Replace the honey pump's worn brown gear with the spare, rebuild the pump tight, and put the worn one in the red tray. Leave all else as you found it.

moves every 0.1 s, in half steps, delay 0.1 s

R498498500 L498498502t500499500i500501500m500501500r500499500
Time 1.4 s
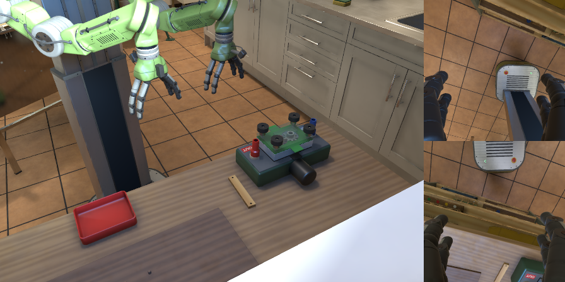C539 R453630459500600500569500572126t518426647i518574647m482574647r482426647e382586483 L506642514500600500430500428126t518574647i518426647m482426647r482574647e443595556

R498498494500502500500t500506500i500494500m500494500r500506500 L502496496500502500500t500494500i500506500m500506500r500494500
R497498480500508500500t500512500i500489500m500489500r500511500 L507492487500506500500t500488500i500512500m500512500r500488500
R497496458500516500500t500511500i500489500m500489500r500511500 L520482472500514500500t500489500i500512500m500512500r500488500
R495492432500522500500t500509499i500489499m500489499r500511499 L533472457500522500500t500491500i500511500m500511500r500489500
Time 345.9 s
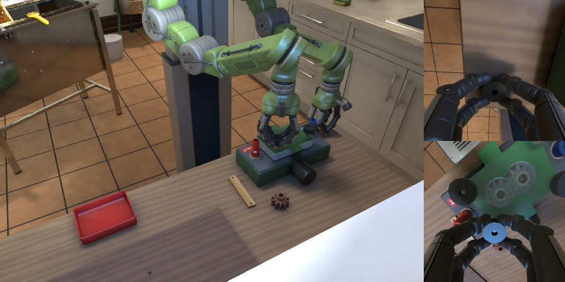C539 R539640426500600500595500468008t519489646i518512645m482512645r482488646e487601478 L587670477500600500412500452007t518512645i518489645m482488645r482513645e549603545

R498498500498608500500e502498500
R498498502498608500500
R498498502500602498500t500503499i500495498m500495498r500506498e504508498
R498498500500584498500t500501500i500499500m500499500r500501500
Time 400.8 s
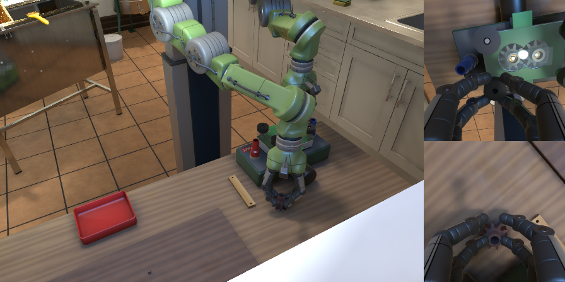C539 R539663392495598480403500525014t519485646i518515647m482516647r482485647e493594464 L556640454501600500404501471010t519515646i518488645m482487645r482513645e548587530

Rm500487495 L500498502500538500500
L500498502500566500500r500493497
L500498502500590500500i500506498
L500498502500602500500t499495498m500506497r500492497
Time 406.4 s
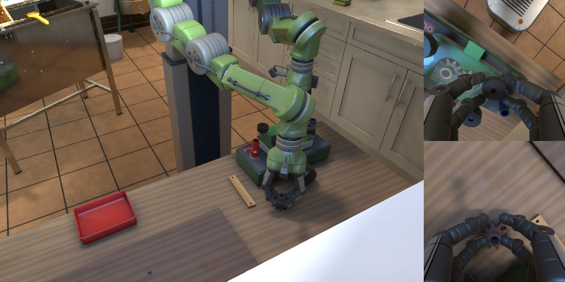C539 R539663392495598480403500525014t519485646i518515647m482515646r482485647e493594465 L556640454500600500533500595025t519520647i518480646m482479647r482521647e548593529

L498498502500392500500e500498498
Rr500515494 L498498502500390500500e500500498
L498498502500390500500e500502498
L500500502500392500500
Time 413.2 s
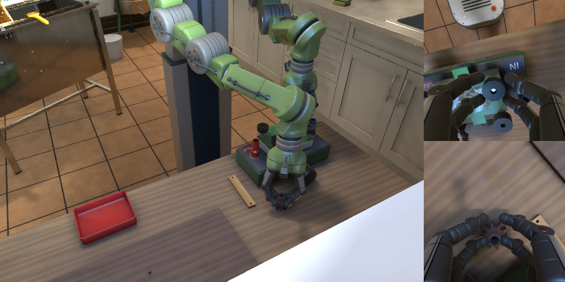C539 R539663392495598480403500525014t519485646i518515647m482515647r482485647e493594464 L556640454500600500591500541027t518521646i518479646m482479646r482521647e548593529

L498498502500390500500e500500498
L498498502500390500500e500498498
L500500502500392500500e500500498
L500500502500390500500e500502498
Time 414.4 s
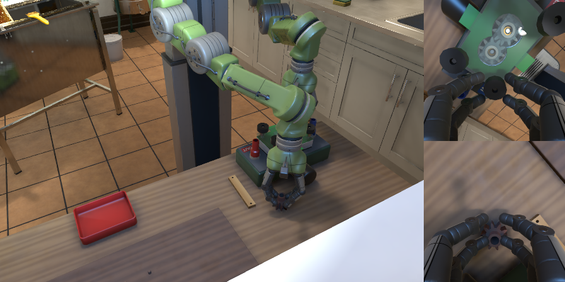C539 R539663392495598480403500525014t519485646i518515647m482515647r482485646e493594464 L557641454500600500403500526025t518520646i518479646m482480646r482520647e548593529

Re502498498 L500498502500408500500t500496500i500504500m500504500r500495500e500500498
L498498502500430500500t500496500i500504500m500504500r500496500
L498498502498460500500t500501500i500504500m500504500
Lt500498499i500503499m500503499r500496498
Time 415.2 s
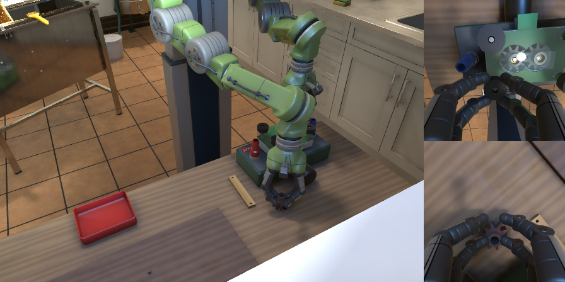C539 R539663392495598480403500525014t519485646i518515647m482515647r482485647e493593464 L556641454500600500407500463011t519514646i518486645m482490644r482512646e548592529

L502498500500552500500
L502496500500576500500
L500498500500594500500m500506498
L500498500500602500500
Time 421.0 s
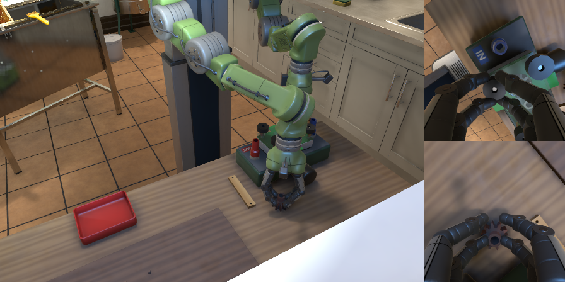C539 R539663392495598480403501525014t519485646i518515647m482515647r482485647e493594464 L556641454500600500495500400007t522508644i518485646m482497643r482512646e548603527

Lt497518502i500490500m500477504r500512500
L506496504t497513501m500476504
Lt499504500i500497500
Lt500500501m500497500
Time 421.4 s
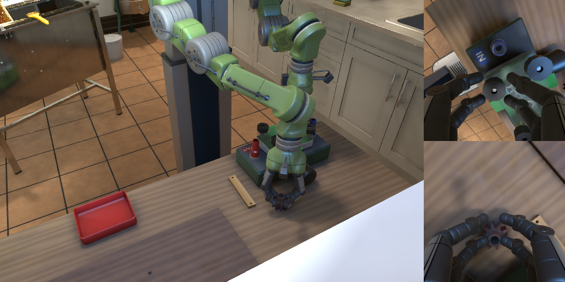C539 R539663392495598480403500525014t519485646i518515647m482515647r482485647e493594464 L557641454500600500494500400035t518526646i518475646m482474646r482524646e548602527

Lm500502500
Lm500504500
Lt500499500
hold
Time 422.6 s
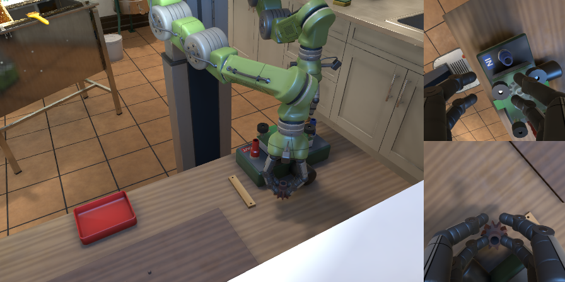C539 R539648392496598479403501525014t519485646i518515647m482515647r482485647e492589465 L565633459500600500508500400057t519537647i518464646m482463647r482537646e550597531

R498428500e504484494 L572496549502466498500m500499500e510484527
R490428501 L572496547502466498500
R476434500 L570496547500466500500
R444454498 L565496545500468500500
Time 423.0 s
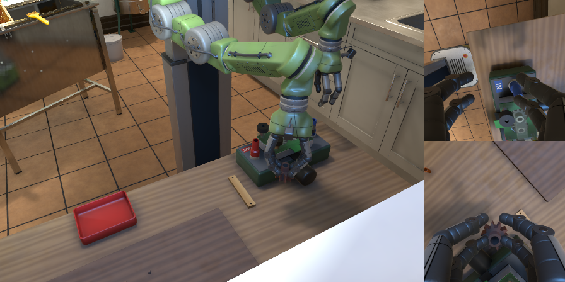C539 R538633392496598479403501525014t519485646i518515647m482515647r482485647e492585464 L581632469500600500533500406059t519538647i518463646m482462647r482538646e552594537

R413478496 L557496542502470498500
R397498494 L540496531502478498500
R393510492 L526496520500486498500
R395518494 L511498509
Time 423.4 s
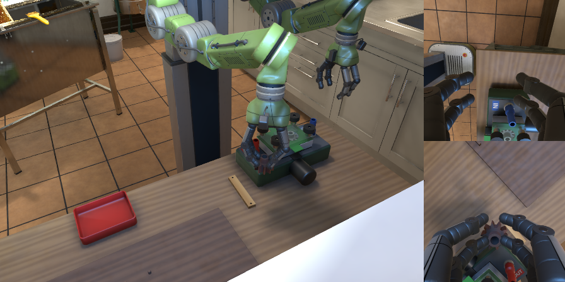C539 R520629391496598479403501525014t519485646i518515647m482515647r482485647e481588468 L592631477500600500551500414059t519538647i518463646m482462647r482538646e554593539

R397522494 L502500504
R397524494
R397522494
R397522494500500502500
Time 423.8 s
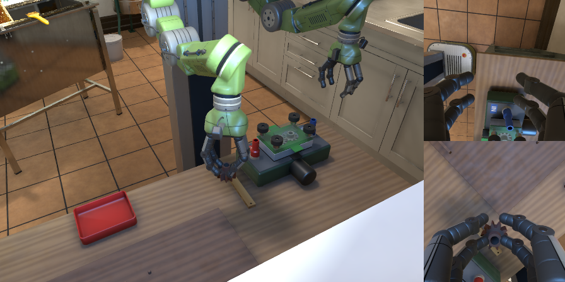C539 R497634389496598479403501525014t519485646i518515647m482515647r482485647e471593472 L593631478500600500552500415059t519538647i518463646m482462647r482538646e554594539

R397522496
R397522496
R397522496
R397522494
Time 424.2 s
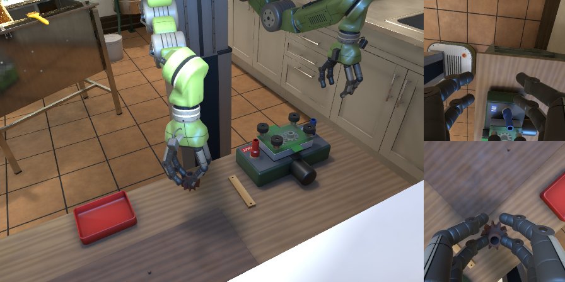C539 R475639387496598479403501525014t519485646i518515647m482515647r482485647e463595474 L593631478500600500552500415059t519538647i518463646m482462647r482538646e554594539

R399522493
R399522493
R399522495
R399522495
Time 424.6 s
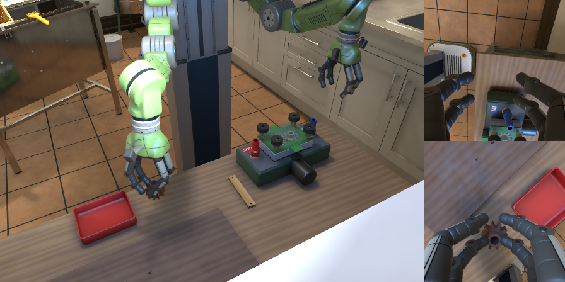C539 R453644385496598480403501525014t519485646i518515647m482515647r482485647e456597474 L593631478500600500552500415059t519538647i518463646m482462647r482538646e554594539

R399520495
R407518495
R419516496
R442510498
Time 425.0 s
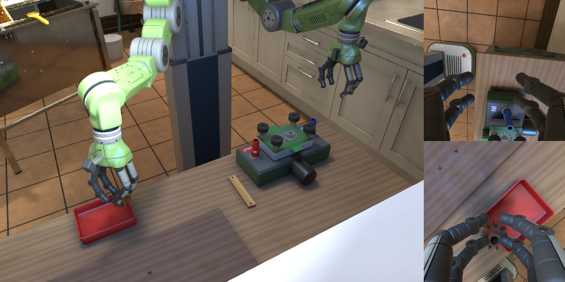C539 R432649384496598480403501525014t519485646i518515647m482515647r482485647e449597471 L593631478500600500552500415059t519538647i518463646m482462647r482538646e554594539

R462506501
R482502501
hold
hold
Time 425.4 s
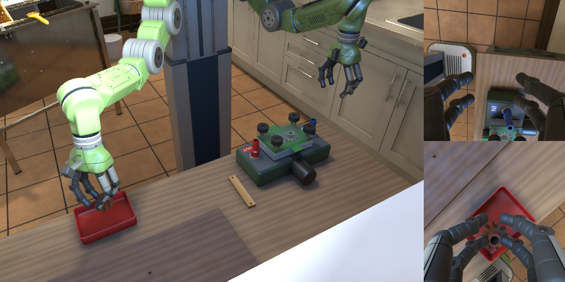C539 R425651383495598480403501525014t519485646i518515647m482515647r482485647e447597470 L593631478500600500552500415059t519538647i518463646m482462647r482538646e554594539

hold
hold
hold
R502496502
hold
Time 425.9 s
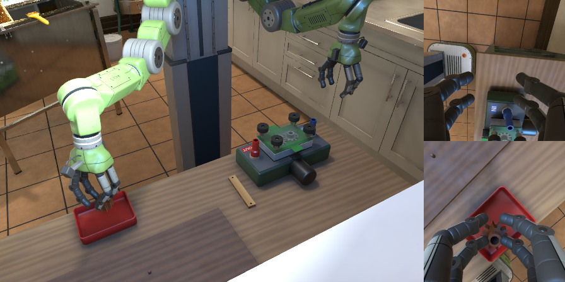C539 R425651383495598479403500525014t519485646i518515647m482515647r482485647e447597470 L593631478500600500552500415059t519538647i518463646m482462647r482538646e554594539

hold
hold
R500506502e500512496
R498514502
R498524500
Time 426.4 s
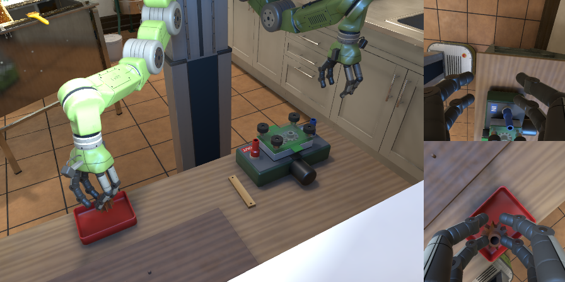C539 R425652383495598480403500525014t519485646i518515647m482515647r482485647e447599470 L593631478500600500552500415059t519538647i518463646m482462647r482538646e554594539

R498530498500500502500
R500536502
R500530502500500500500
R500524502
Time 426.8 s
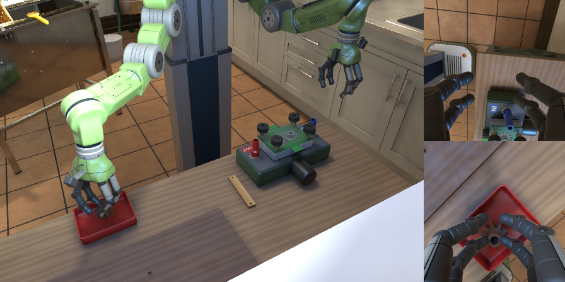C539 R425659383494598480403500525014t519485646i518515647m482515647r482485647e447601470 L593631478500600500552500415059t519538647i518463646m482462647r482538646e554594539

R500518504
R500508504
hold
hold
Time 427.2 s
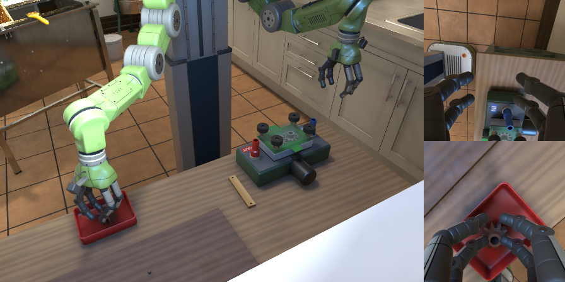C539 R424662383495598480403500525014t519485646i518515647m482515647r482485646e447602470 L593631478500600500552500415059t519538647i518463646m482462647r482538646e554594539

Rt500494500i500506500m500492494r500509494
Rt500490500i500511500m500498495r500503495
Rm500499496r500501496
Rm500500497r500499497
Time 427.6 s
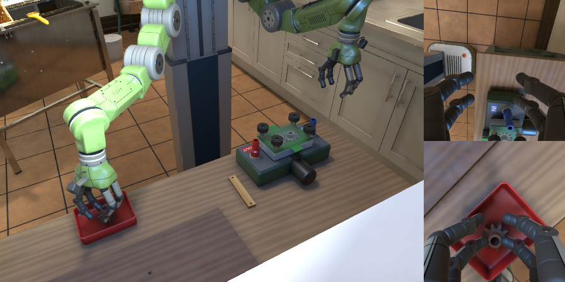C539 R425662383495598480403500525030t519477646i518523647m482517644r482484644e447602470 L593631478500600500552500415059t519538647i518463646m482462647r482538646e554594539

Rm500502499r500497499
Rm500503500r500496500
Rm500504502r500495502
Rm500506503r500494503
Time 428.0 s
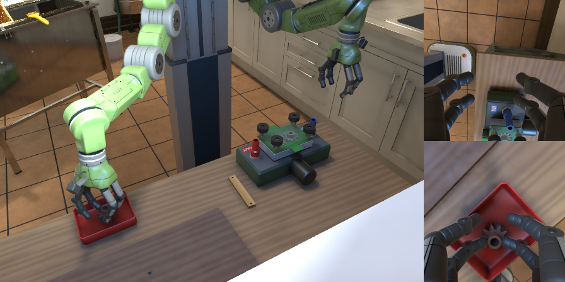C539 R425662383495598480403500525034t519475646i518526647m482519643r482480643e447602470 L593631478500600500552500415059t519538647i518463646m482462647r482538646e554594539

Rm500506503r500494503
hold
Rr500498501
R500494502m500501501r500499501
R500484502
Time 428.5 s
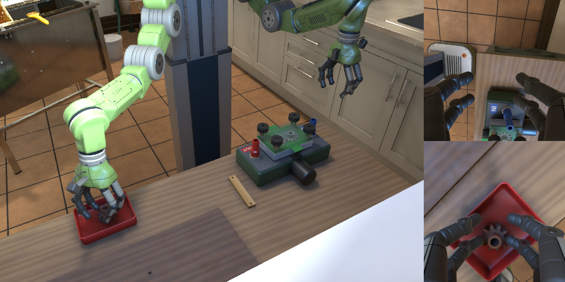C539 R425662383495598480403500525034t519475646i518526647m482525646r482475646e447602470 L593631478500600500552500415059t519538647i518463646m482462647r482538646e554594539

R502466506502500500500t500493500i500506500m500506500r500494500
R505446514504500500500t500488500i500511500m500512500r500488500
R508432525510500497500t500488500i500511500m500512500
R511426543518500495500i500508500r500492500
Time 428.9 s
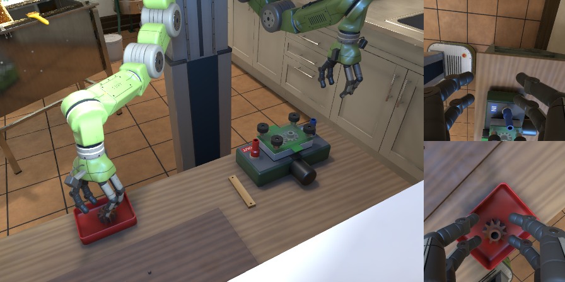C539 R425654384495598482403500525049t519467646i518532647m482532647r482468647e447599470 L593631478500600500552500415059t519538647i518463646m482462647r482538646e554594539

R512428551522500494500
R512436549522500494500
R511448539518500495500
R508466527512502497500
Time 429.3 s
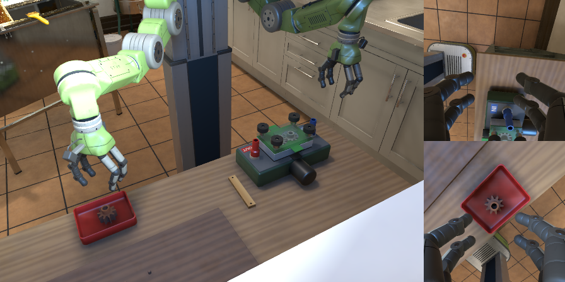C539 R428639394499600495403500525059t519462646i518538647m482538647r482462647e448591471 L593631478500600500552500415059t519538647i518463646m482462647r482538646e554594539

R503482516508500499500
hold
R500496502
hold
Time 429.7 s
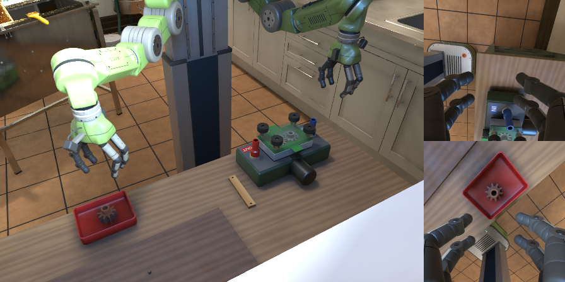C539 R428636397500600500403500525059t519462646i518538647m482538647r482462647e448589470 L593631478500600500552500415059t519538647i518463646m482462647r482538646e554594539

hold
R500498504
hold
hold
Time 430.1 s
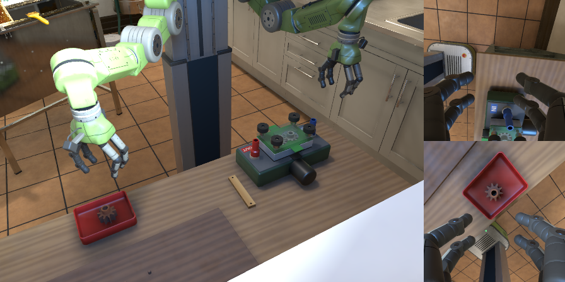C539 R428636397500600500403500525059t519462646i518538647m482538647r482462647e448588470 L593631478500600500552500415059t519538647i518463646m482462647r482538646e554594539

hold
hold
hold
hold
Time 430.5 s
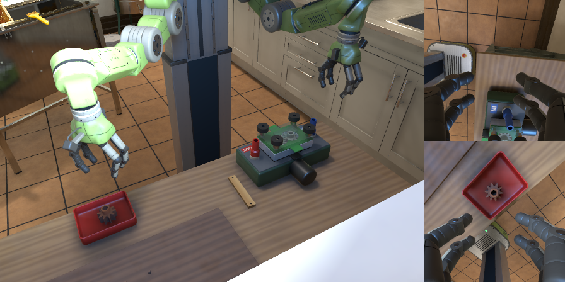C539 R428636397500600500403500525059t519462646i518538647m482538647r482462647e448588470 L593631478500600500552500415059t519538647i518463646m482462647r482538646e554594539

done
